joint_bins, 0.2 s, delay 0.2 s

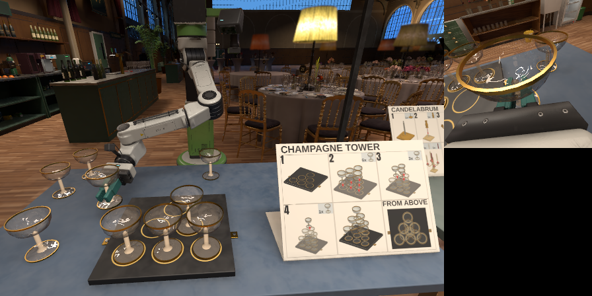R joints -20 65 104 93 9 -65 86, 938 -256 90, 92 -17 -35, -19 -98 0, 15. Torso joints 413. Base. Camera 1528 78 487, -92 5 -38, 6 100 -1

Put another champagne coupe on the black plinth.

110 132 134 136 127 128 126 0 128 128 128 128
